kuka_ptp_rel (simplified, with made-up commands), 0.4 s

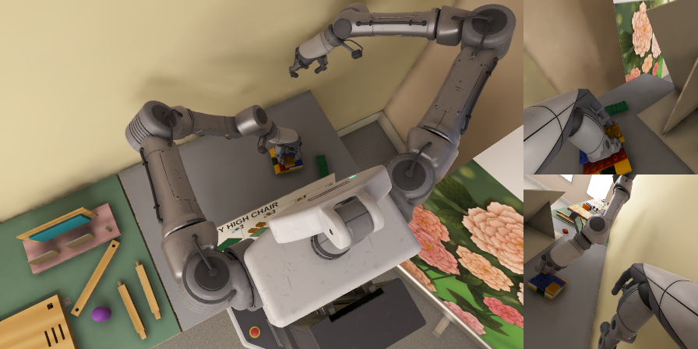R joints 85 80 -98 110 129 -39 -52, 573 -298 254, -3 2 -100, 25 97 2, 35, tips 14 15 125, 16 86 127, 7 47 80, -11 43 71. L joints 86 15 -120 86 -19 23 110, 384 -152 96, -33 7 -94, 19 98 0, 13, tips 15 -31 134, 16 -72 135, 7 -48 68, -12 -47 60. Torso joints 814. Base. Camera 16 186 1335, 28 -18 -94, -45 -89 4

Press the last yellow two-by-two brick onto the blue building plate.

R: PTP_REL {A1 0.08, A2 -0.08, A3 -0.07, A4 0.05, A5 -0.11, A6 0.06, A7 0.18}
R: GRIP(34.8)
L: PTP_REL {A1 -0.43, A2 -4.67, A3 0.00, A4 -5.33, A5 1.58, A6 1.99, A7 -0.08}
L: GRIP(0.0)
